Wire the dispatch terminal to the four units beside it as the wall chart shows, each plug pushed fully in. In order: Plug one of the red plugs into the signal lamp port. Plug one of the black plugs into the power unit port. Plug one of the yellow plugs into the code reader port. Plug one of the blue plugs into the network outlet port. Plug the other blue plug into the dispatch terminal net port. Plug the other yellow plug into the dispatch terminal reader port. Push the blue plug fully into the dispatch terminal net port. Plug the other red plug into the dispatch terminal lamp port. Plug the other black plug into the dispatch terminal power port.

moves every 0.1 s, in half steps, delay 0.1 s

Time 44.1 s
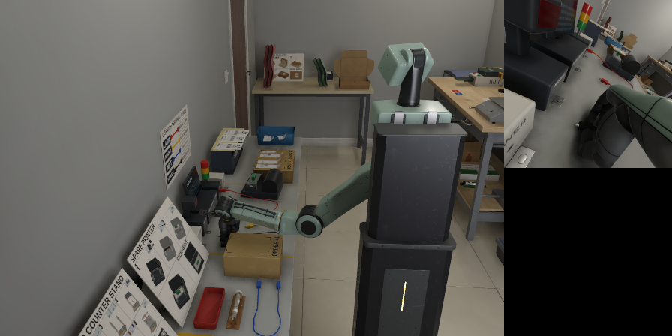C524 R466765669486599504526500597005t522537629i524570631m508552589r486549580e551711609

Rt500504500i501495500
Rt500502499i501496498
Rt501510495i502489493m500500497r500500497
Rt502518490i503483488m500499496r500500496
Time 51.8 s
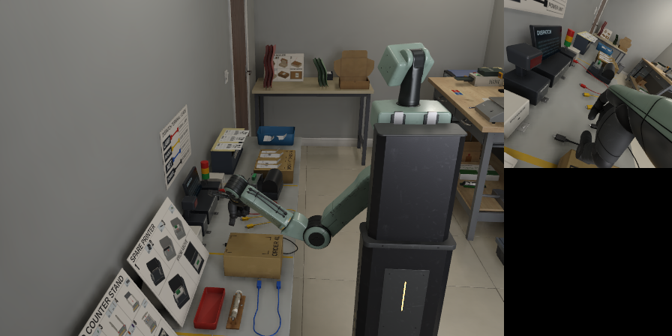C524 R477732648487599504526500597014t522533629i523580631m508552589r486548580e555717599

hold
hold
hold
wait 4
R496518502499504498500t500497500i500502500
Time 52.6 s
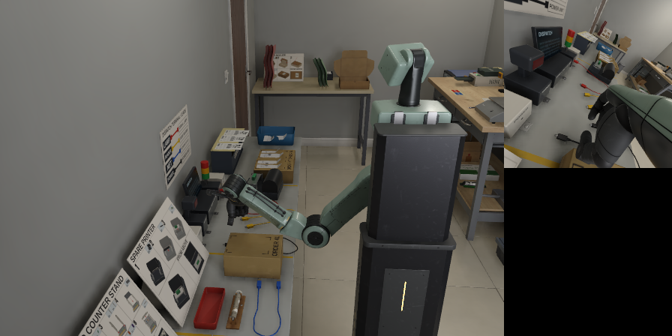C524 R477732648486599503526500597014t522533629i523580631m508552589r486548580e555717599

R493540504499508498500
R490558508500512500500t500498500
R489568508500514500500
R489574508499514498500
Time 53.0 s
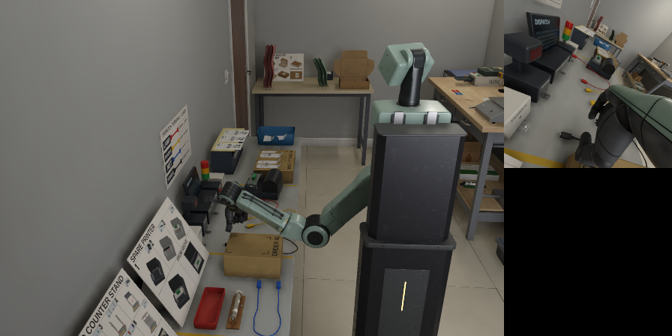C524 R475744649487599504534500594017t523531628i523582631m508552589r486548580e555716600

R488576507499514498500
R488566507502510499500
R490552508500508500500
R493538504
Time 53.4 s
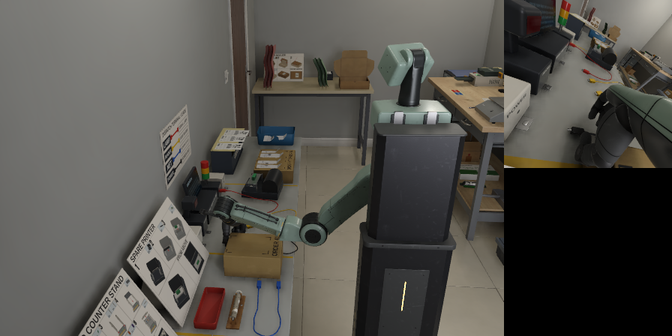C524 R472759651490599505542500591017t523531629i523582631m508552589r486548580e553714600

R495530503501502502500
R495526503
R495522503
R496512502
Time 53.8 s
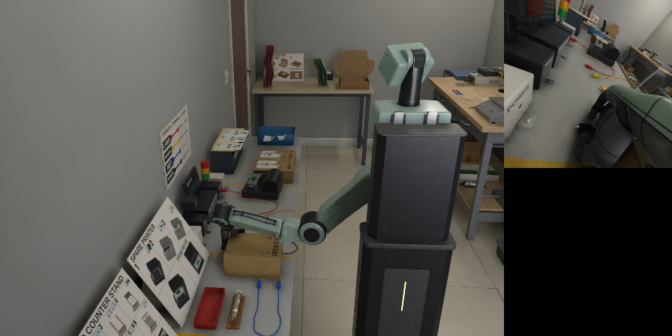C524 R471765652489599505543500590017t523531629i523582631m508552589r486548580e552714601

hold
hold
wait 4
Rt500503500i500496500
Rt499505500i500495500
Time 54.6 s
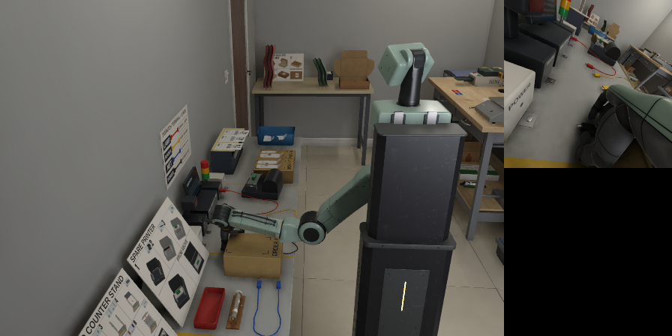C524 R471765652489599505543500590017t523531629i523582631m508552589r486548580e552714601

Ri500495500
Rt500503500i501495500
Ri500495500
Rt500501500i500495500
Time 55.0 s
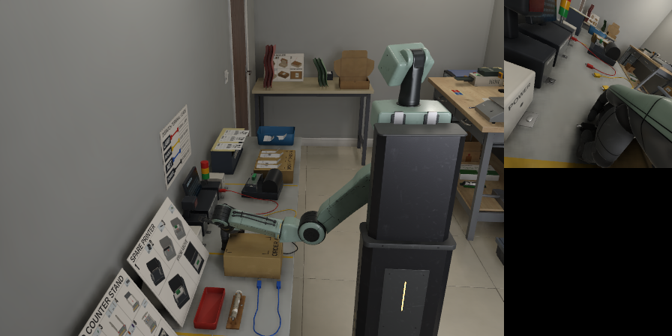C524 R471765652489599505543500590009t522536629i524576631m508552589r486548580e552714601

Rt500502500i500495500
Rt500503500i501495500
Rt500504500i501495500
Ri501495500
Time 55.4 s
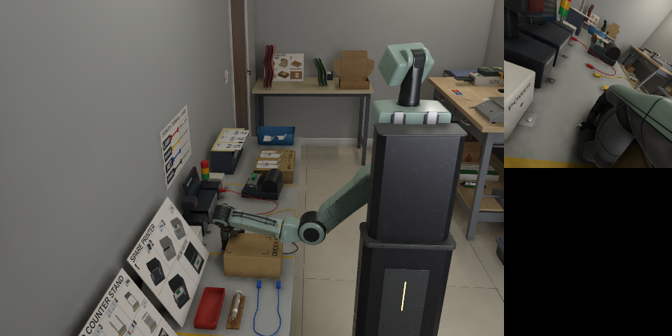C524 R471765652489599505543500590004t522538629i524570631m508552589r486548580e552714601

Rt500502499i500497498
Rt501510495i502490494m500500497r500500497
Rt502517490i503483488m500500496r500500496
Rt503519489i504482488
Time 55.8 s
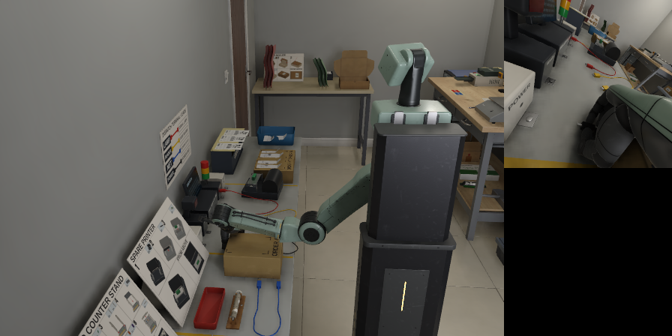C524 R471765652489599505543500590001t523540628i525568630m508552588r486548578e552714601

Rt502520490i503480488m500500496r500500496
Rm500500496
Rm500500496r500500497
Ri504480487m500500496r500501497
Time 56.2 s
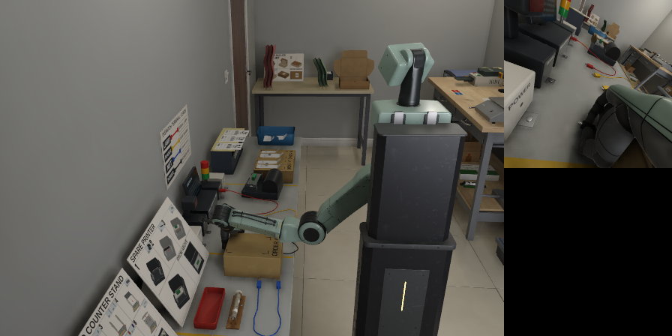C524 R471765652489599505543500590000t523540628i525567631m508552583r487548574e552714601

hold
R500490500t503521489m500500496r500501497
R500470500
R500456500m500501497r500501497
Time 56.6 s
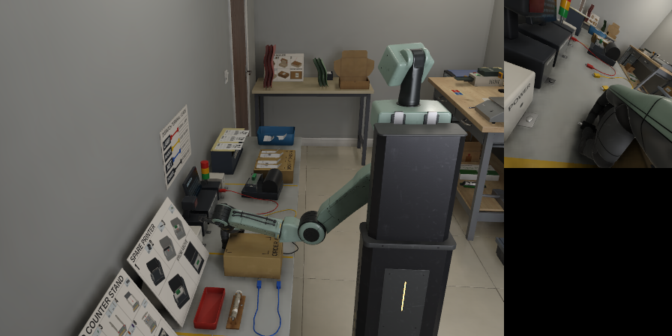C524 R471763652489599505543500590000t522540628i524567631m508552578r486549570e552714601

R500454500
R500466500
Rm500501499r500502499
R498496501
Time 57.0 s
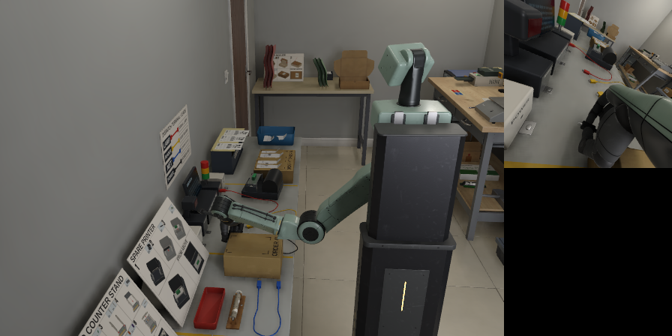C524 R471755652489599505543500590001t522540628i524567631m508553576r486550568e551713601

hold
hold
hold
hold
Re496506502
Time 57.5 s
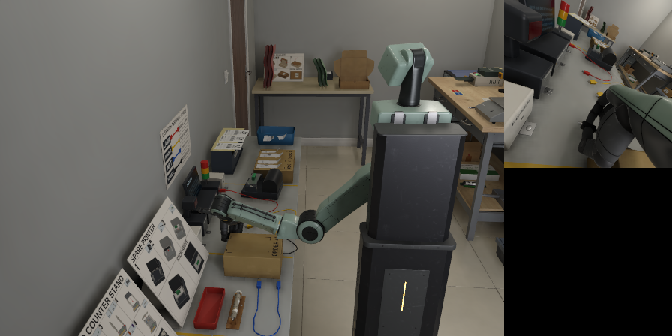C524 R471755652489599505543500590001t522540628i524567631m508554576r486552567e551713601

Re494516501
Re494520501
Re494516501
R500500500
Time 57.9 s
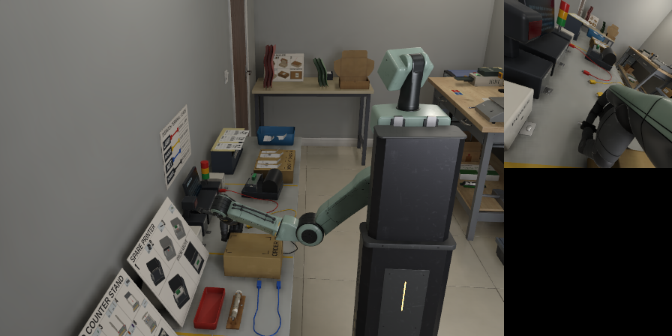C524 R471755652489599505543500590001t522540628i524567631m508554576r486552567e550716601

hold
hold
hold
hold
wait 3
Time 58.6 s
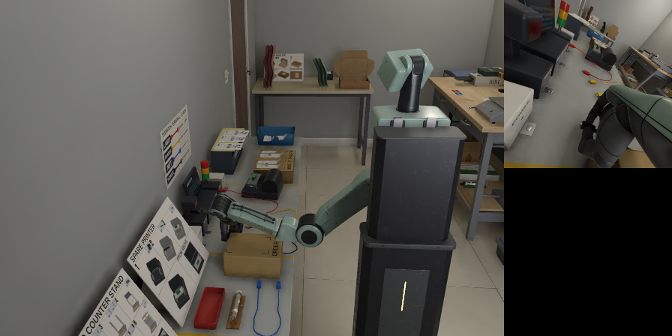C524 R471755652489599505543500590001t522540628i524567631m508554576r486552567e550717601

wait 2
R498488501492498502500
R494478501484494504500
R490472503478490505500
R488470502472486506500
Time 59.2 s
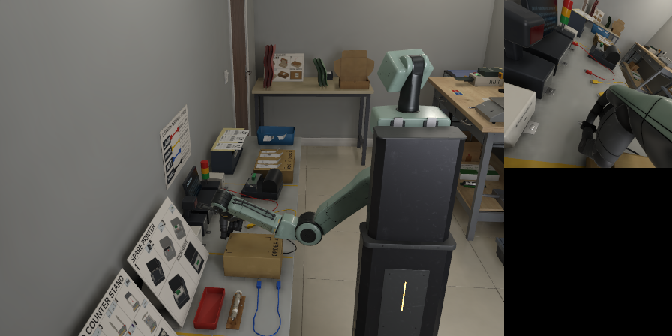C524 R469751651486599494539511592001t522540628i524567631m508554575r486552567e549715604

R485468501470486507500
R487470500472486506500
R491478500478490505500
R494482501486494503500
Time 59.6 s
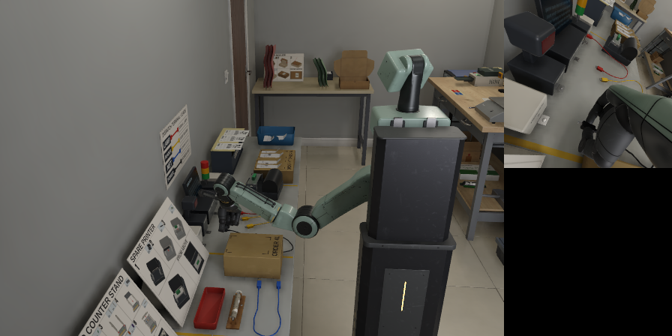C524 R466745651483595473529531591001t522540628i524567631m508554575r486552567e547712610

R497490499492496502500
hold
R501500502
hold
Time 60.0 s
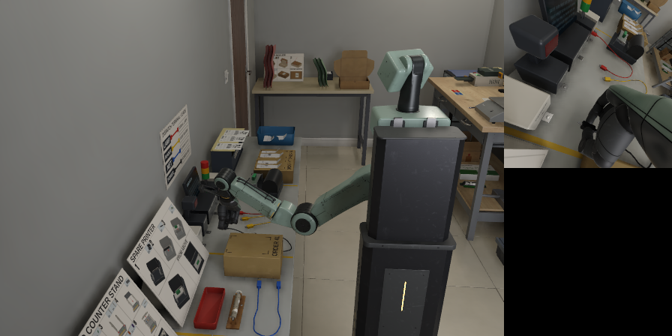C524 R466744651483594470527534590001t522540628i524567631m508554575r486552567e547711612

hold
hold
Rt503520489i505479485
hold
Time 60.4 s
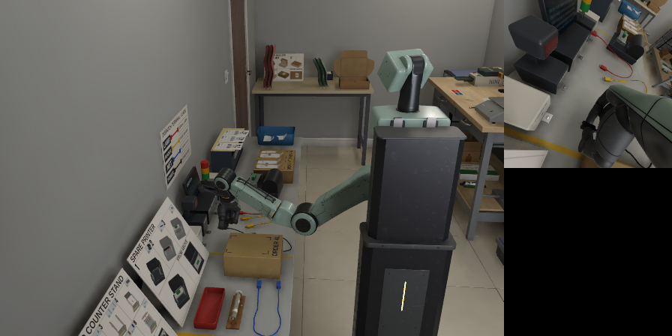C524 R466744651483594470527534590001t522540628i524567631m508554575r486552567e547711612

hold
hold
hold
hold
R482514501500498500500
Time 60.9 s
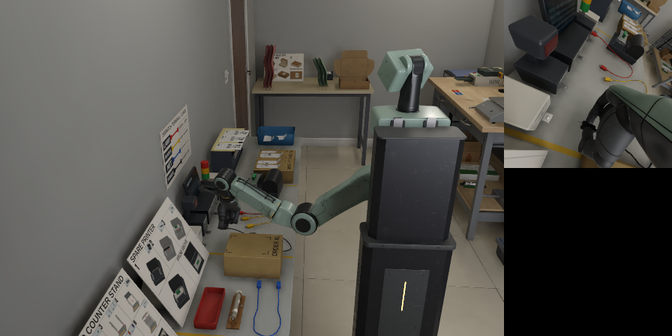C524 R466744651483594470527534590001t522540628i525567631m508554575r486552567e547711612

R463528504500496500500
R452536504499496498500
R447540504498496501500
R448536505499496503500
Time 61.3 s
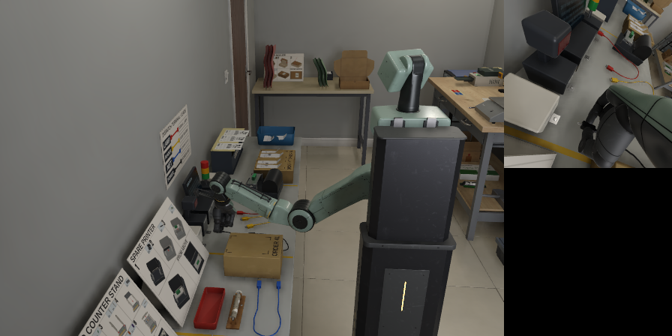C524 R458750651485594468525535590001t522540628i525567631m508554575r486552567e542704613

R457530505501496502500
R465520503
R474512503
R487506500
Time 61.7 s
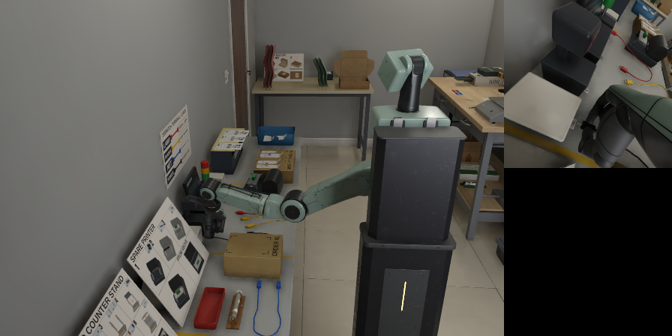C524 R449756652485594468523535591001t522540628i525567631m508554575r486552567e536695614

R497502499
hold
R500498500
hold
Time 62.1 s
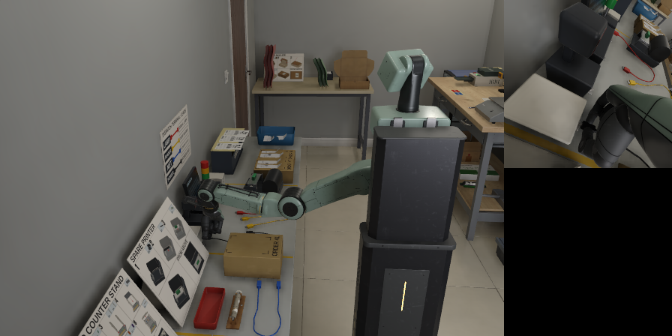C524 R448757652485594468523535591001t522540628i525567631m508554575r486552567e536695614

hold
hold
hold
hold
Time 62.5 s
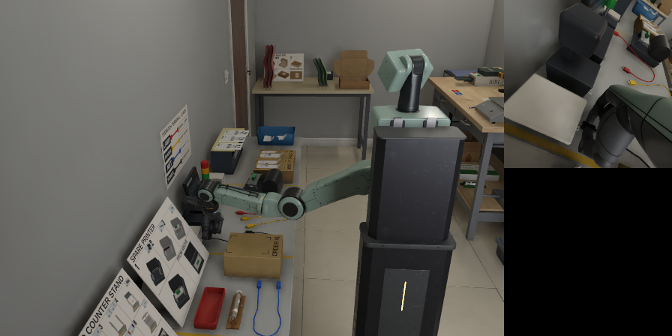C524 R448757652485594468523535591001t522540628i525567631m508554575r486552567e536695614

hold
hold
hold
hold
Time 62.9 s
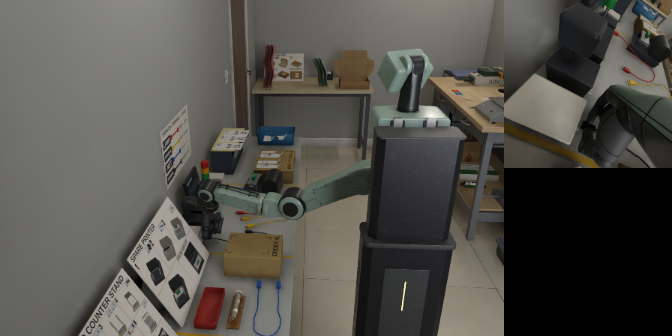C524 R448757652485594468523535591001t522540628i525567631m508554575r486552567e536695614

hold
hold
hold
hold
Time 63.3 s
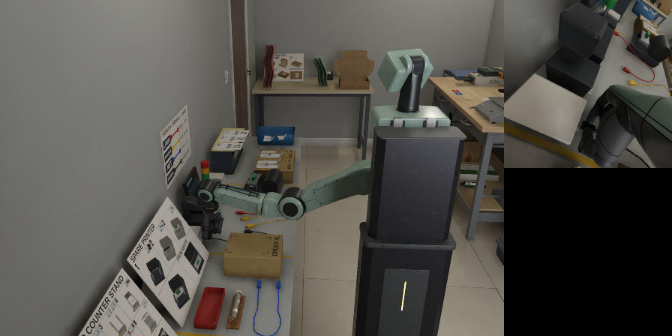C524 R448757652485594468523535591001t522540628i525567631m508554575r486552567e536695614

hold
hold
hold
hold
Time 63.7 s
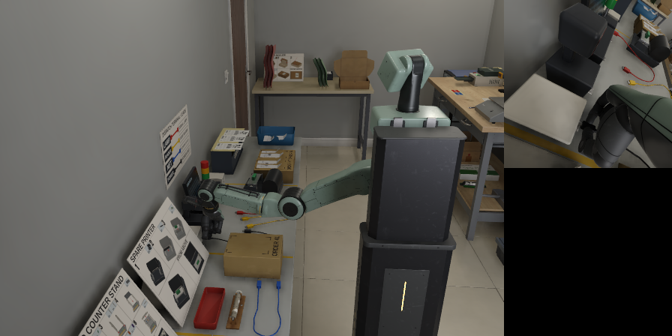C524 R448757652485594468523535591001t522540628i525567631m508554575r486552567e536695614

hold
hold
hold
hold
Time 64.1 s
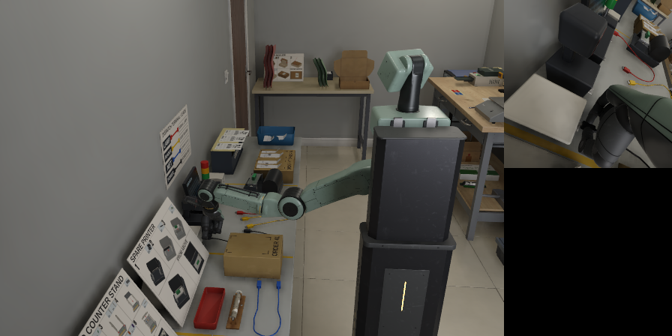C524 R448757652485594468523535591001t522540628i525567631m508554575r486552567e536695614

hold
hold
hold
hold
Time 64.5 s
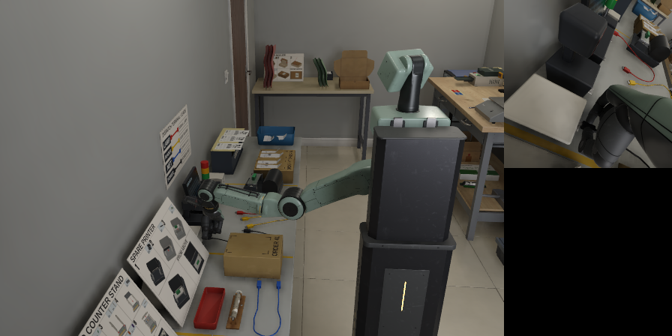C524 R448757652485594468523535591001t522540628i525567631m508554575r486552567e536695614

hold
hold
R498500501498498501500
R496498502
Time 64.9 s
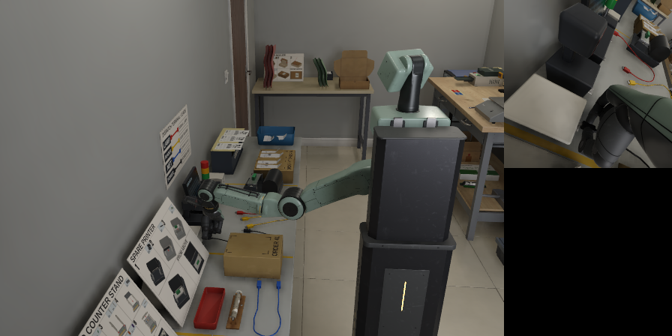C524 R448757652485593468522535591001t522540628i525567631m508554575r486552567e536695614

R495498503
R494500501
R493500499
R494500501
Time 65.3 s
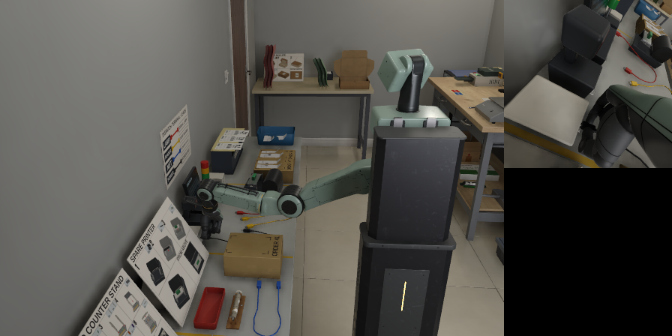C524 R446757653485593467522535591001t522540628i525567631m508554575r486552567e534693615

R494500501
R494498501
hold
Rt504520490
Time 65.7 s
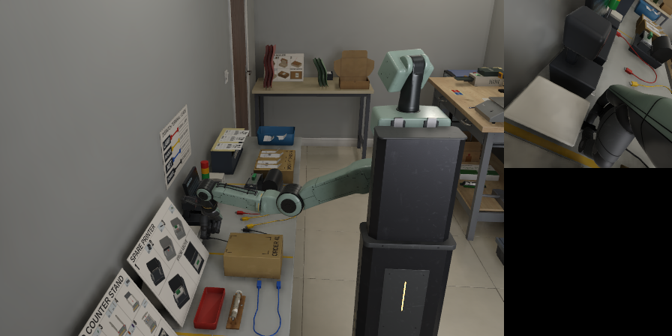C524 R446757653485593467522535591001t522540628i524567631m508554575r486552567e534692615

R496500500
hold
hold
R489496501
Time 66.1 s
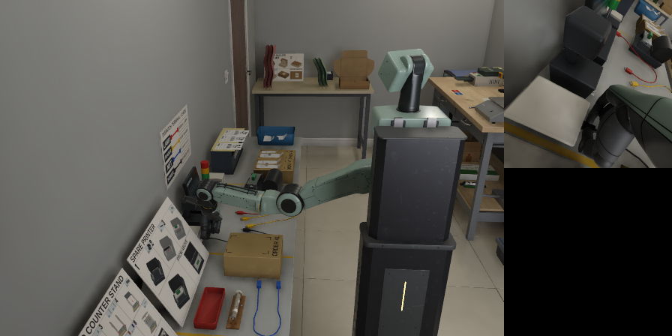C524 R446757653484593467522535591001t522540628i525567631m508554575r486552567e534692615

R485496501
R484498500
R486502499
R487498500
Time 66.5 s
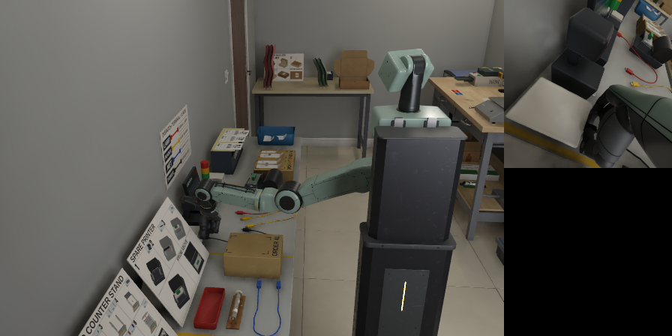C524 R445757653485593467522535591001t520541628i525567631m508554575r486552567e532689615

hold
R487498500
R487500500
R488500500
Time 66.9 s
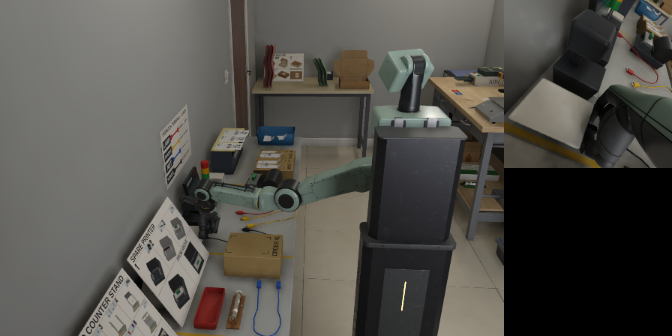C524 R443757653484593467522535591001t519541628i525567631m508554575r486552567e531687615

R490496499
R488498500
R487498500
R486498499
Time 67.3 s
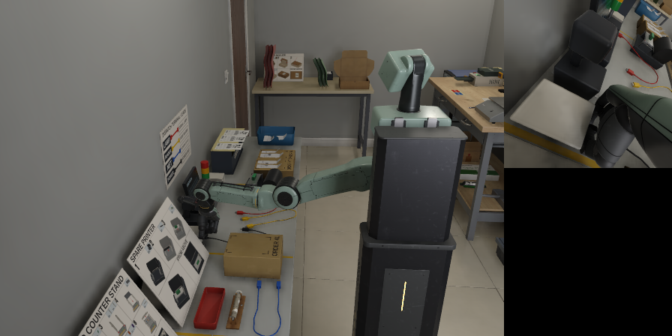C524 R443757653485593467522536591001t519541628i524567631m508554575r486552567e530685616

R487498500
R491500500t506520489i505480486
R497500499
R502500499
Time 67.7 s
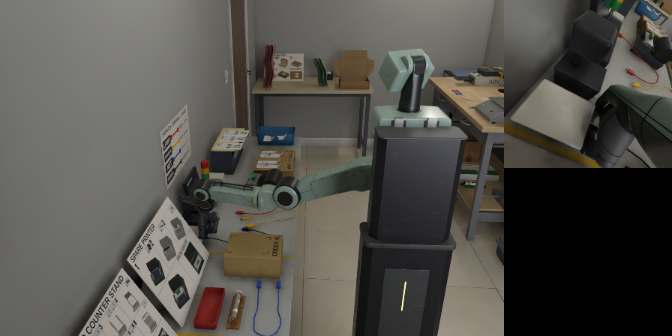C524 R443757653484593467522535591001t519541628i524567631m508554575r486552567e531686615

R504500498
R504500498
hold
hold
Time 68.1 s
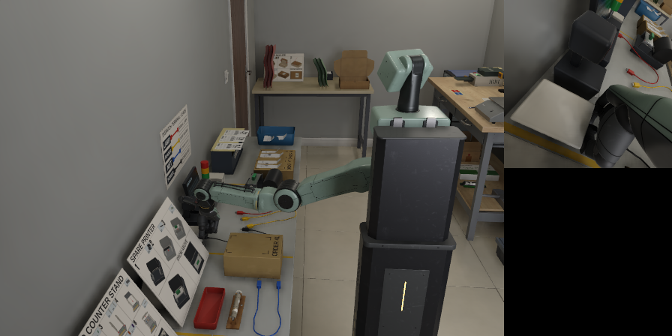C524 R443757653484593467522535591001t519541628i524567631m508554575r486552567e532688615

Rt502511495i502489494
Rt499500500i500499500
Rt500499500i500501500
hold
Rt500499500i500501500
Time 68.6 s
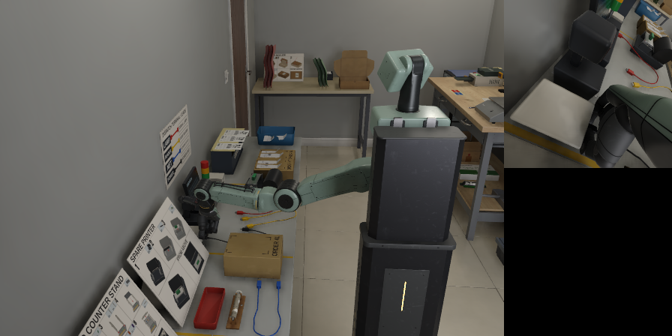C524 R444757653485593467522535591003t519539628i524569632m508554575r486552567e532688615

Rt500499500i500501500
Rt500497500i500502500
hold
hold
Rt502501500i500503499m500499506r500498505
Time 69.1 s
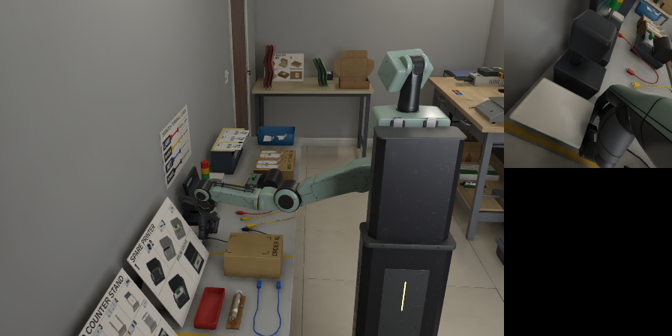C524 R444757653485593467522535591007t519536628i524571632m508554575r486552567e532688615

R509500500t502503500m500498509r500496508
R528500496t502504500i499502499m500498509r500497509
R532500496m500500507r500499507
R520500498t501502500m500500505r500500504
